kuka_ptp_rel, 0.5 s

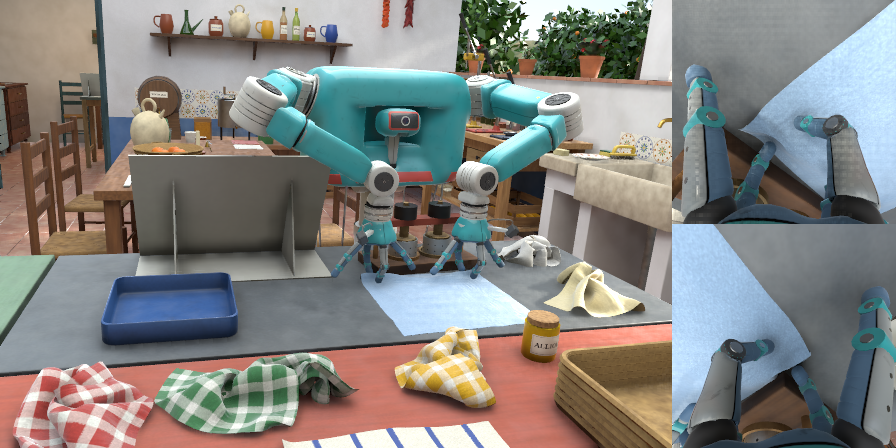R joints 80 46 -99 108 -101 62 78, 395 -166 17, 0 0 -100, -100 -4 0, 32, tips 0 -23 123, 93 0 111, 0 22 122, -93 0 111. L joints 85 26 -99 91 -94 64 85, 419 55 17, 0 0 -100, 100 4 0, 32, tips 0 23 123, 90 0 114, 0 -22 123, -89 0 115. Torso joints 475. Base. Camera 1489 -644 452, -91 32 -26, 32 95 4

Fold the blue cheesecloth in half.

R: GRIP(32.5)
R: SET_thumb({thumb_x 0.0, thumb_y 1.5, thumb_z 0.1})
R: SET_middle({middle_x 0.0, middle_y -1.8, middle_z 0.4})
L: GRIP(32.2)
L: SET_thumb({thumb_x 0.0, thumb_y -1.4, thumb_z 0.6})
L: SET_index({index_x 2.3, index_y 0.0, index_z -2.7})
L: SET_middle({middle_x 0.0, middle_y 1.2, middle_z -0.1})
L: SET_ring({ring_x -1.1, ring_y 0.0, ring_z -1.0})
